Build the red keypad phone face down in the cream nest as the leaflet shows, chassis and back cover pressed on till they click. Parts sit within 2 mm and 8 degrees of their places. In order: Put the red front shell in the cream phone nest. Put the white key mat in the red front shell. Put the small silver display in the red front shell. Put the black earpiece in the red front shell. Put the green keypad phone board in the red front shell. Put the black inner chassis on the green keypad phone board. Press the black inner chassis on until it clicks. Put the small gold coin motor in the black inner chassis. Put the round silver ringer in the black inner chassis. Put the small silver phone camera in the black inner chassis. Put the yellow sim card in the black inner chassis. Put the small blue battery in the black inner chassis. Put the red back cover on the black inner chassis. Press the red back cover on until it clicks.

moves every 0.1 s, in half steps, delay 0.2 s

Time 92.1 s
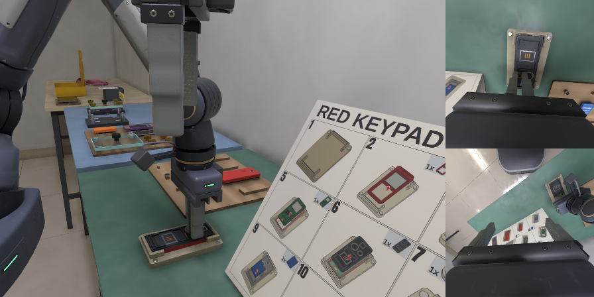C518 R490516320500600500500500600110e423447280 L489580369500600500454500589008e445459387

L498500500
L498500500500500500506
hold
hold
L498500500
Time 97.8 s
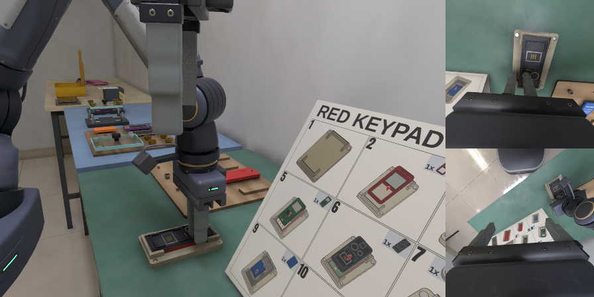C518 R490516320500600500500500600110e423448280 L491579366500600502453498588015e446460385

L500518500
L498520500
L498522500
hold
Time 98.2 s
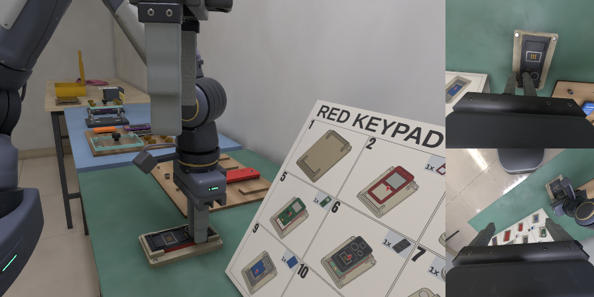C518 R490516320500600500500500600110e423448280 L491579366500600501453499588015e446460385

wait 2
L500522500
L504522502
L506522505
L503522506
L501522508
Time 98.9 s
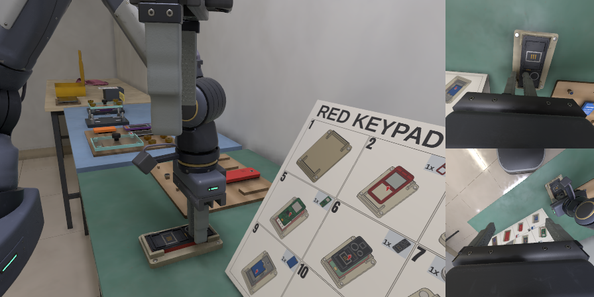C518 R490516320500600500500500600110e423448280 L491579366500600501453499588015e446460385

L495522508
L492522505
L490522501
L490522495
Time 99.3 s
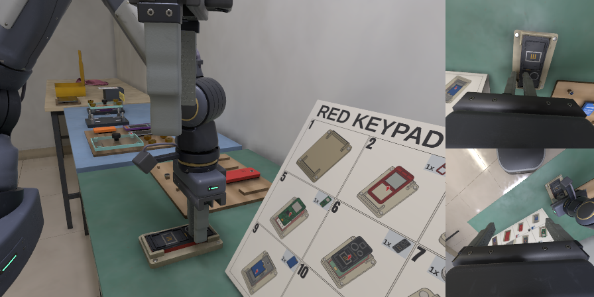C518 R490516320500600500500500600110e423448280 L490579366500600501453500588014e446460386

L495522494
L497522492
L503522492
L506522497
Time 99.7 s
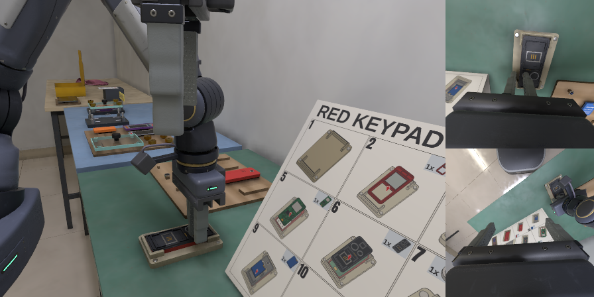C518 R490516320500600500500500600110e423448280 L491579366501600501453499588015e445460385

L506522501
L506522505
L504522502
L500522500
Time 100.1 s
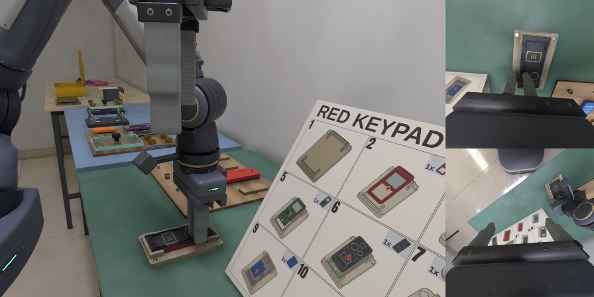C518 R489516320500600500500500600110e423448280 L491579366500600502453498588015e446460385

L498524500
L498526500
hold
hold
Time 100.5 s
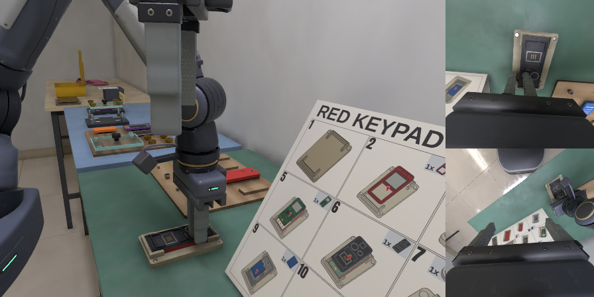C518 R490516320500600500500500600110e423448280 L491579366500600501453499588015e446460385

hold
L500526500
L504526502
L506526505
L503526506
L501526508
L495526508
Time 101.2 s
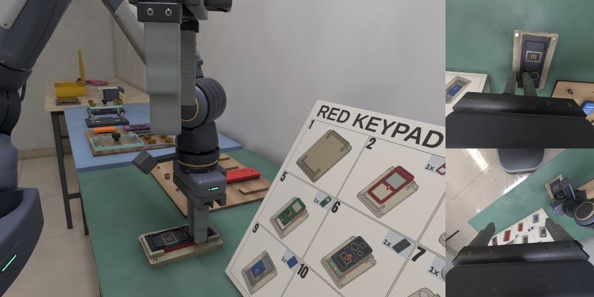C518 R489516320500600500500500600110e423448280 L491579366500600501453499588015e446460385

L492526505
L490526501
L490526495
L495526494
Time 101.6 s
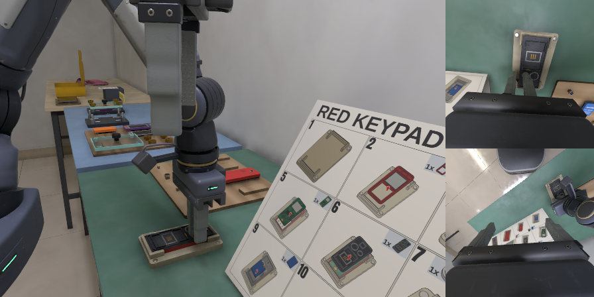C518 R490516320500600500500500600110e423448280 L490579366501600501453500588014e445460386

L497526492
L503526492
L506526497
L506526501
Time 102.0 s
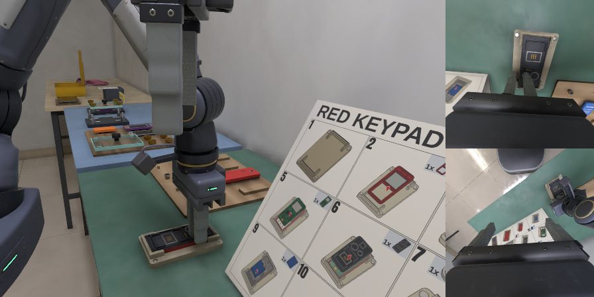C518 R490516320500600500500500600110e423448280 L491579366501600502453499588015e446460385

L506526505
L504526502
L500526500
L498528500
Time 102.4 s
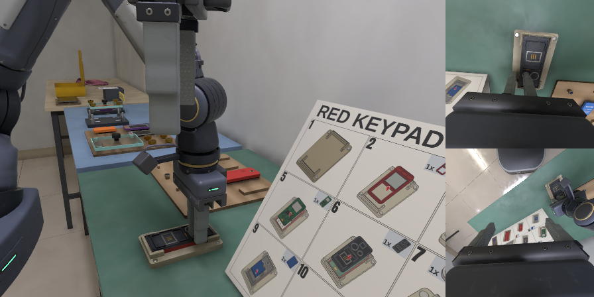C518 R489516320500600500500500600110e423448280 L491579366500600502453498588015e446460385

hold
L498530500
hold
hold
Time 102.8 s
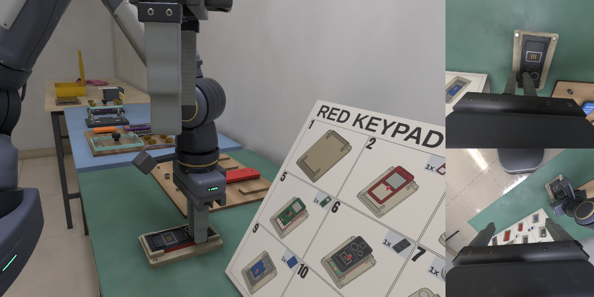C518 R490516320500600500500500600110e423448280 L491579366500600502453499588015e446460385

L498518500
L498508500
L498500500
L498494502496500500505
L493492511
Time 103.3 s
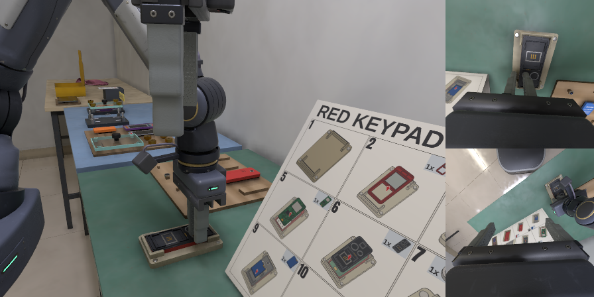C518 R490517320500600500500500600110e423448280 L491579366500600501453499588014e445460385

L488492519
L489496515
L495498506
hold
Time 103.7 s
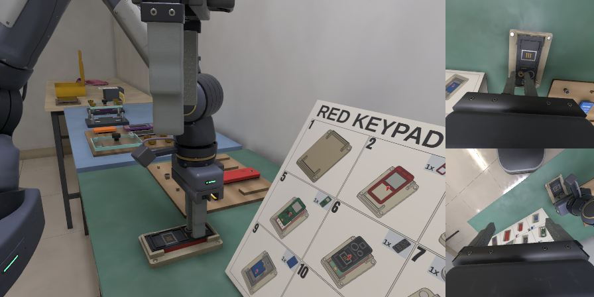C518 R490516320500600500500500600110e423448280 L489578369500600500453500588020e444459388

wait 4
L493500507
L491500513
L491504515
L493506511
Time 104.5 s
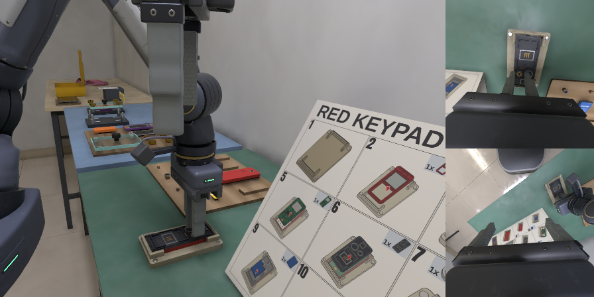C518 R490516320500600500500500600110e423447280 L489578369500600500453500588020e443458389

L495506506
L496504502
L498504500
L498504500
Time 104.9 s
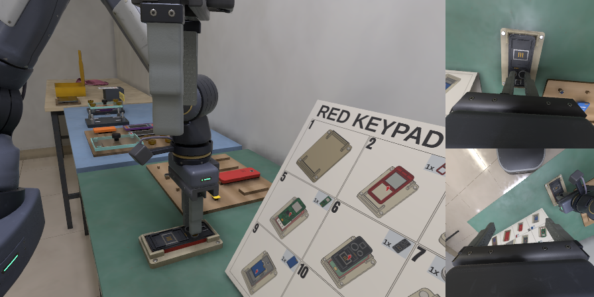C518 R490516320500600500500500600110e423447280 L488579372500600500453500588020e443458390

L498504498
L500504498
L500504496
hold
L503504494
hold
L503504494
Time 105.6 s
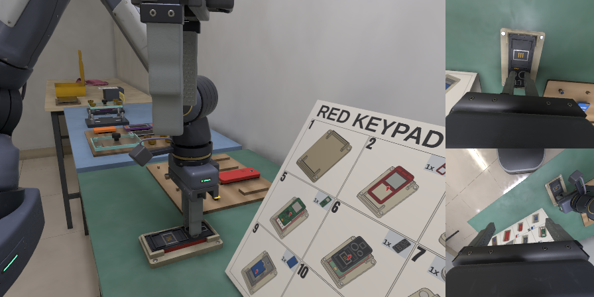C518 R490516320500600500500500600110e423447280 L488579372500600500453500588019e443458389

L503504494
L503504494
hold
L500500496
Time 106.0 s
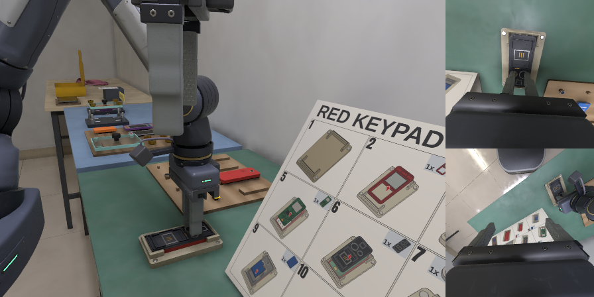C518 R490516320500600500500500600110e423447280 L488579372500600500453500588019e443458389

L500496498
L498494498
L498492498
L501494492
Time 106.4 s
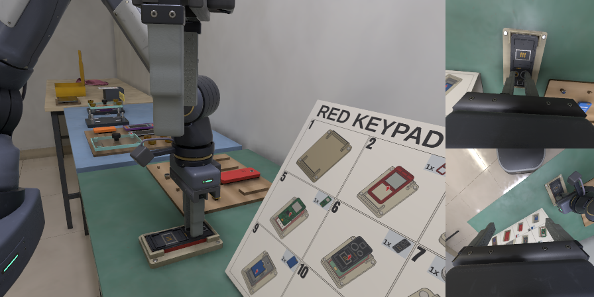C518 R490517320500600500500500600110e423448280 L488579371500600500453500588020e443459389

L505498488
L505500486
L505498486
hold
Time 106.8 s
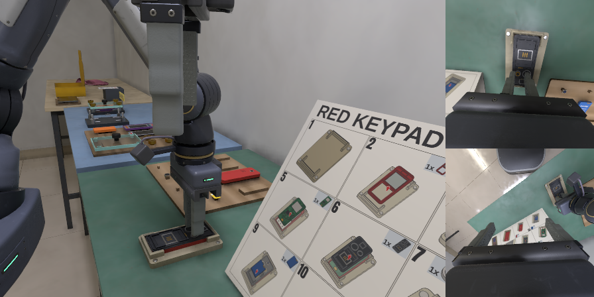C518 R490516320500600500500500600110e423447280 L489578370500600500453500588020e443458388

hold
hold
L501500492
L503502486
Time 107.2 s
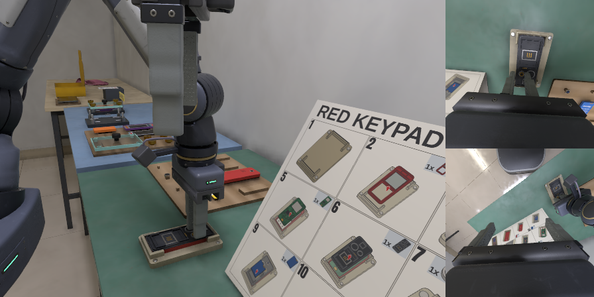C518 R490516320500600500500500600110e423447280 L490578368500600500453500588020e444459387

L503504486
L501504490
L501504494
L500506498
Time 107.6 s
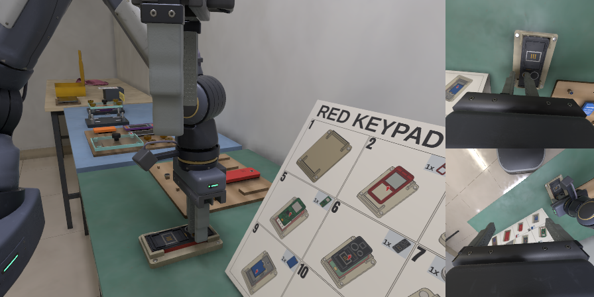C518 R490516320500600500500500600110e423447280 L491579366500600500453500588020e445459386

L500506500
L500510500
L498512500
L498516500
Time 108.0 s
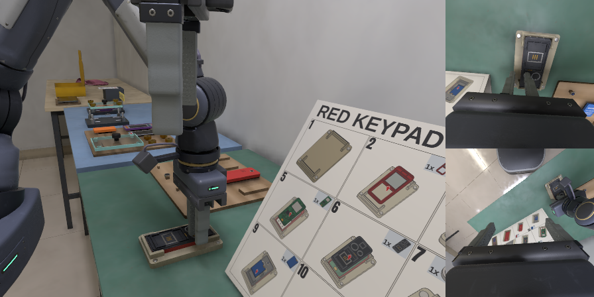C518 R490516320500600500500500600110e423447280 L491579365500600500453500588020e446460385

hold
hold
L498510500
L498504500
hold
